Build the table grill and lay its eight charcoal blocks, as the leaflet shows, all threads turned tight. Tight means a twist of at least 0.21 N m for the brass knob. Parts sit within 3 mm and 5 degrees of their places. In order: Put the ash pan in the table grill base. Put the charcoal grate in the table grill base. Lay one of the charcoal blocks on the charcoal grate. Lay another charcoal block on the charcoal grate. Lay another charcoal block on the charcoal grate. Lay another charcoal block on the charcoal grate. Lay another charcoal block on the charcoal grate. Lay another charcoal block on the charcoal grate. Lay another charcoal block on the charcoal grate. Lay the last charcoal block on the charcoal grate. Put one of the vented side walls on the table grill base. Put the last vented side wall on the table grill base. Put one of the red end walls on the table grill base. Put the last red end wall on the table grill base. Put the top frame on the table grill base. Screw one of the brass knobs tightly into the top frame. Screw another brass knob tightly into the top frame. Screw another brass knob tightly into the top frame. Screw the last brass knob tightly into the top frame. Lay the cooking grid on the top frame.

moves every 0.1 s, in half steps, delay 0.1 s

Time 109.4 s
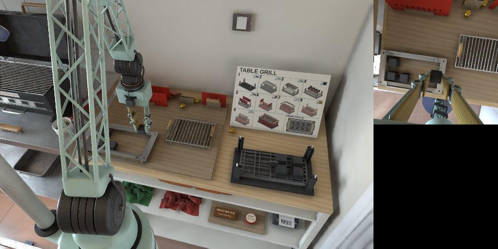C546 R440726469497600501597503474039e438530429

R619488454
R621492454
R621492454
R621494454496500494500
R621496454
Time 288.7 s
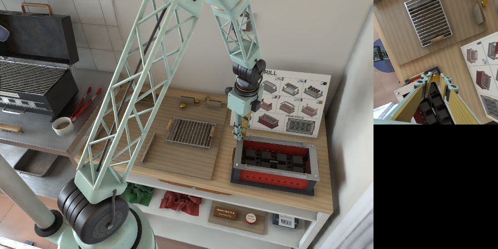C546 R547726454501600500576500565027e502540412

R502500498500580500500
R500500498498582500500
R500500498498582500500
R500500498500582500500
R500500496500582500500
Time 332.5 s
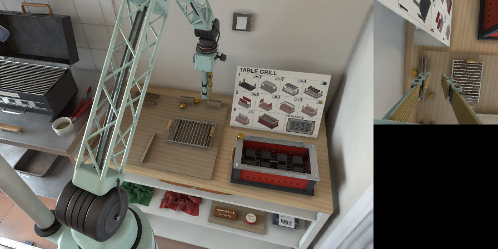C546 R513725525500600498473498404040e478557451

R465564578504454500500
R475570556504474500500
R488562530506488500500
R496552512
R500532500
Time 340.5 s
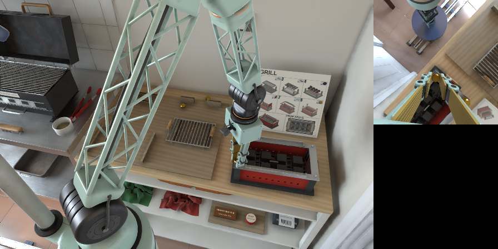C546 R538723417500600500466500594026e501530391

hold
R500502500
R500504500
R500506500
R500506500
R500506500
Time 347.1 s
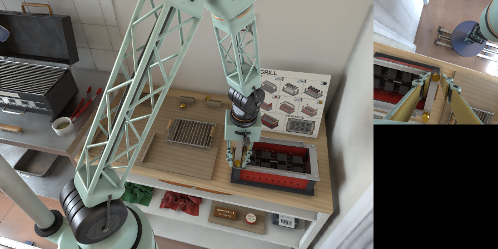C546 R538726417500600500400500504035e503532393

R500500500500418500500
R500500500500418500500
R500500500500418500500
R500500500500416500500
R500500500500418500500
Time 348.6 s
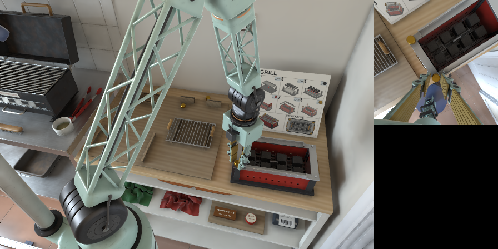C546 R538726417500600500565500424035e503532393

R500500500500418500500
R500500500500418500500
R500500500500418500500
R500500500500418500500
R500500500500418500500
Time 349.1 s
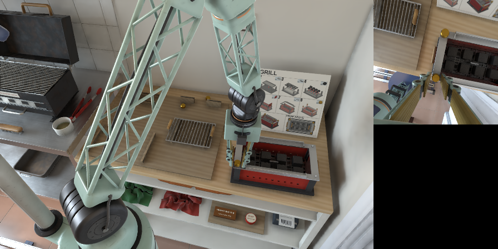C546 R538726417500600500600500491035e503532393

R500500500500416500500
R500500500500418500500
R500500500500418500500
R500500500500418500500
R500500500500418500500
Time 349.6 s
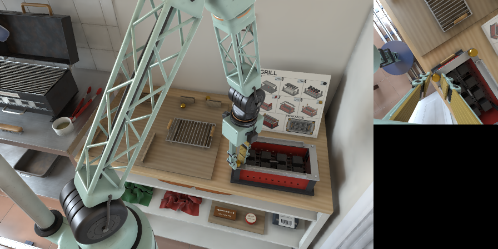C546 R538726417500600500577500563035e503532393

R500500500500418500500
R500500500500418500500
R500500500500416500500
R500500500500416500500
R500500500500424500500
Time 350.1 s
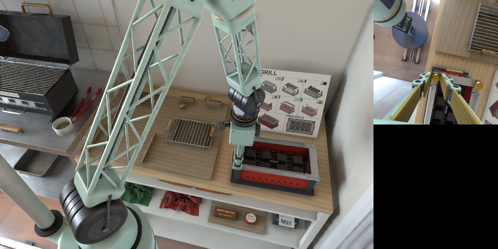C546 R538726417500600500510500599035e503532393

R500500500500442500500
R500500500500464500500
R500500500500484500500
hold
hold
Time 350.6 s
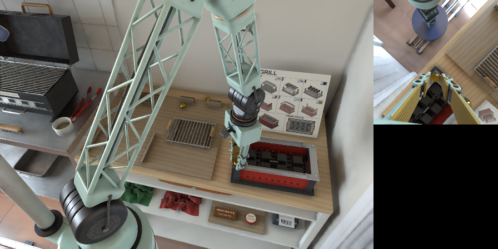C546 R538726417500600500465500594035e503532393

R500500500500502500465
hold
R500500500500500500500
hold
hold
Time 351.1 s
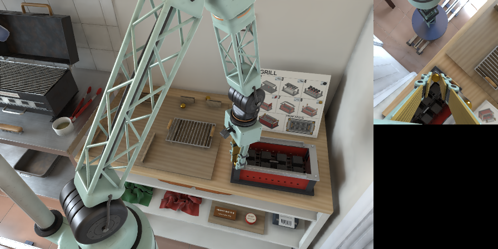C546 R538726417500600500465500594026e503532393

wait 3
R500500500500534500500
R500500500500568500500
R500500500500582500500
R500500500500584500500
R500500500500582500500
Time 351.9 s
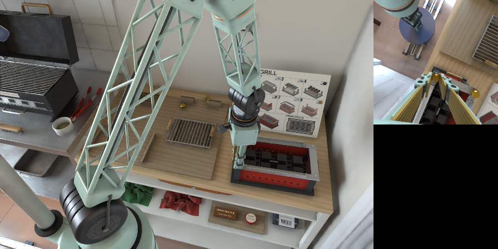C546 R538726417500600500505500600026e503532393

R500500500500582500500
R500500500500582500500
R500500500500582500500
R500500500500582500500
R500500500500584500500
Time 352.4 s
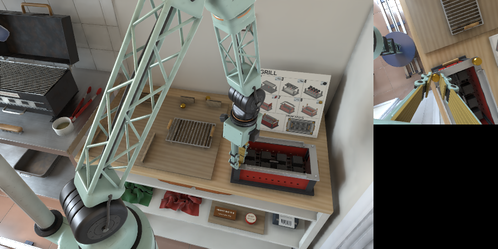C546 R538726417500600500573500568026e503532393

R500500500500584500500
R500500500500582500500
R500500500500582500500
R500500500500582500500
R500500500500584500500
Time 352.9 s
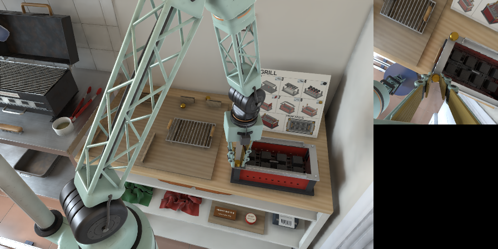C546 R538726417500600500600500497026e503532393

R498500500500584500500
R498500500500582500500
R498500500500582500500
R498500500500582500500
R498500500500582500500
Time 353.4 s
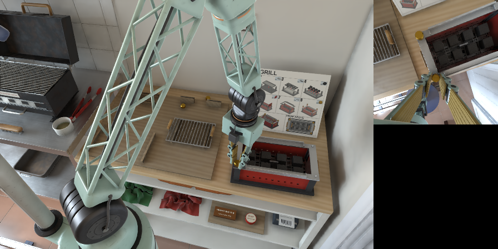C546 R539726417500600500569500428026e503532393

R498500500500582500500
R498500500500582500500
R498500500500584500500
R498500500500584502500
R498500500500582502500
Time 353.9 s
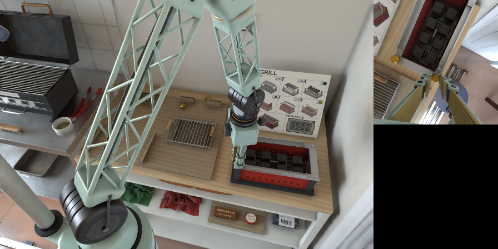C546 R539726417500600500499500400026e503532393

R498500500500582500500
R498500500500582500500
R498500500500582502500
R498500500502582502500
R498500500500582500500
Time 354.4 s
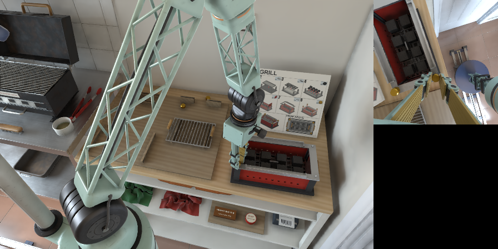C546 R538726417500600500430500429026e503532393

R500500500498584500500
R500500500500582500500
R498500500502582500500
R498500500500582500500
R500500500498582500500
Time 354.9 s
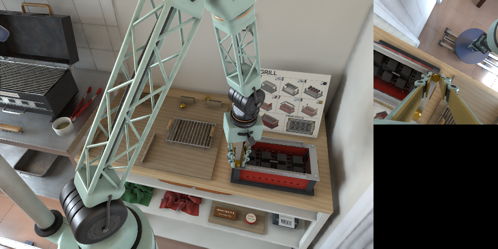C546 R538726417500600501400500499026e503532392

R500500500500580500500
R500500500502568500500
R500500500500550500510
R500500500498528500500
hold
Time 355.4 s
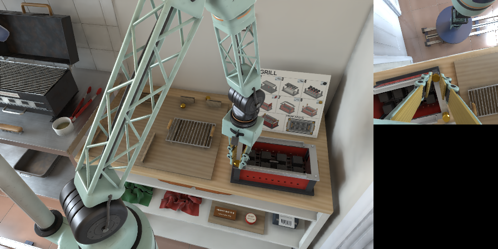C546 R538726417500600500421500561026e503532393

hold
hold
R500500500500478500500
R500500500500446500500
R500500500500424500500
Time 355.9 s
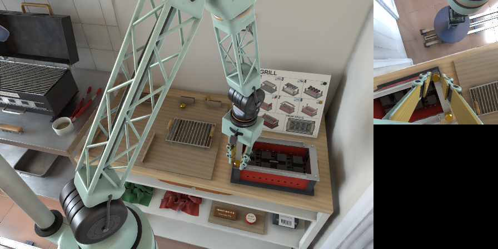C546 R538726417500600500420500559036e503532393

R500500500500416500500
R500500500500416500500
R500500500500418500500
R500500500500418500500
R500500500500416502500
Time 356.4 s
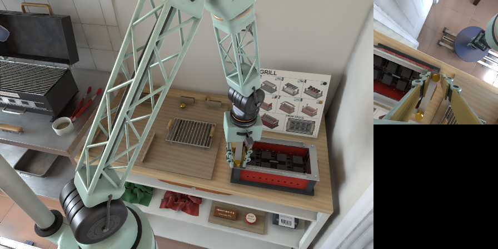C546 R538726417500600500401500489036e503532393

R500500500500418502500
R500500500500418500500
R500500500500418500500
R500500500500418500500
R500500500500418500500
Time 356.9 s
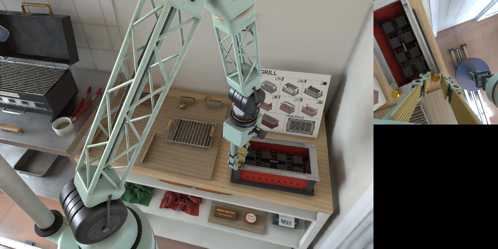C546 R538726417500600500437500422036e503532393

R498500500500418500500
R500500500500418500500
R500500500500416500500
R500498500500418500500
R500500500500418500500
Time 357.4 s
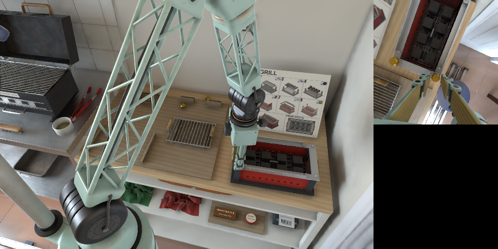C546 R538726417500600500509500400036e503532393

R500500500500418500500
R500500500500418500500
R500500500500418500500
R500500500500418500500
R500500500500418500500
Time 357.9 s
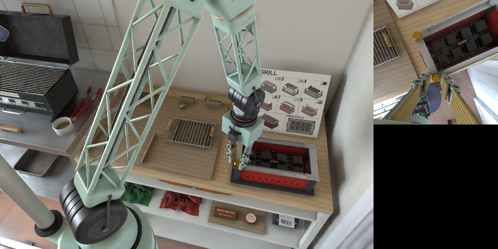C546 R538726417500600500576500435036e503532393

R500500500500418500500
R500500500500416500500
R500500500500416500500
R500500500500418500500
R500500500500418500500
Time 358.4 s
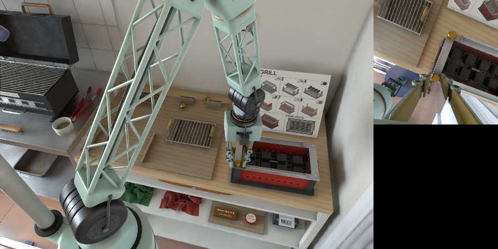C546 R538726417500600500600500507036e503532393

R500500500500418500500
R500498500500418500500
R500500500500418500500
R500500500500418500500
R500500500500418500500
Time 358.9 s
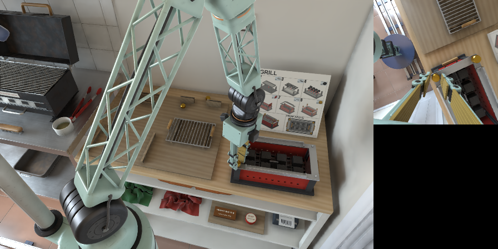C546 R538726417500600500566500575036e503532393

R500500500500418500500
R500500500500418500500
R500500500500418500500
R500500500500424500500
R500500500500442500500
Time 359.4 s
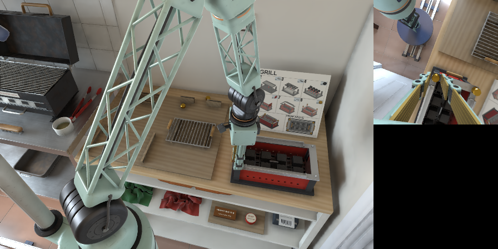C546 R538726417500600500495500600036e503532393

R500500500500464500500
R500500500500484500500
hold
hold
R500500500500500500464
hold
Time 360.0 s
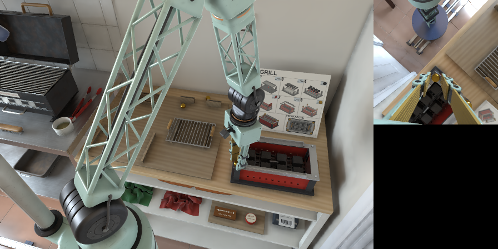C546 R538726417500600500465500594036e503532393

hold
hold
hold
hold
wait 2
R500500500500534500500
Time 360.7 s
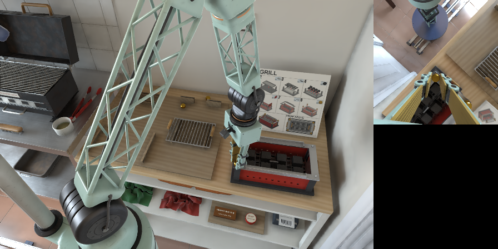C546 R538726417500600500465500594027e503532393

R500500500500570500500
R500500500500584500500
R500500500500582500500
R500500500500582500500
R500500500500582500500
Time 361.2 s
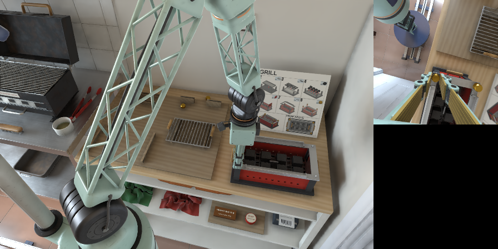C546 R538726417500600500520500598027e503532393

R500500500500582500500
R500500500500582500500
R500500500500584500500
R500500498500584500500
R500500498500582500500
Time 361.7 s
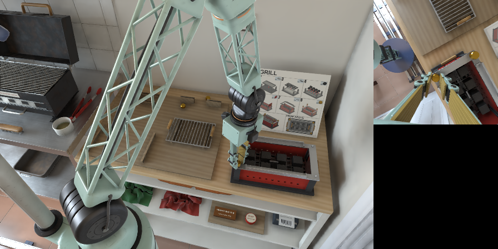C546 R538726417500600500583500556027e503532393

R500500498500582500500
R500500498500582500500
R500500498500584500500
R498500498500582500500
R498500498498582500500
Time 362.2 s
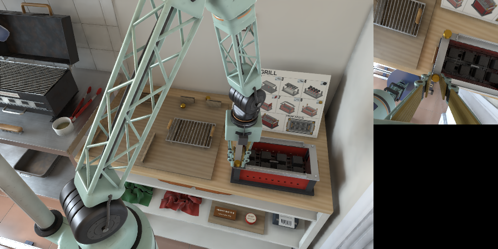C546 R539726417500600501598500482027e503532392

R498500498498582500500
R498500500498582500500
R498500498500582500500
R498500498500584500500
R498500498500584500500
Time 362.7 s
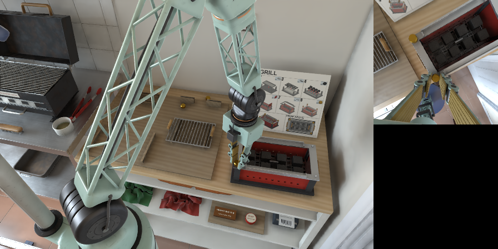C546 R539726417500600500558500418027e503532393

R498500500500582500500
R498500500500582502500
R498500500500582502500
R498500500500582500500
R498500500500582500500
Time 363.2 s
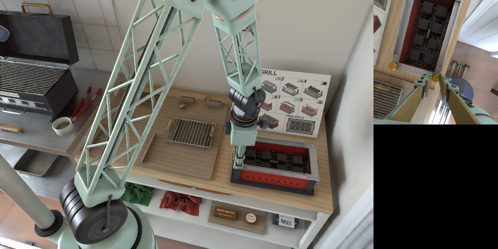C546 R539726417499600500484500401027e503532393

R498500500500582500500
R498500500502582502500
R498500500500584500500
R498500500498582500500
R498500500500580500500
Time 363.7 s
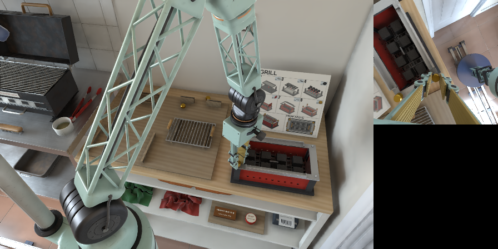C546 R539726417500600500419500441027e503532393

R498500500502582502500
R498500500502584500500
R500500500500582500500
R500500500498582500500
R500500502500580500500
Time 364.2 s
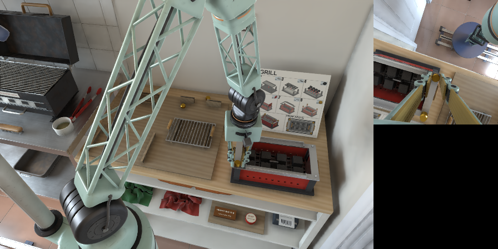C546 R538726417500600500401500515027e503532393

R498500502500568500500
R500500500502550500510
R500500500500528500508
hold
hold
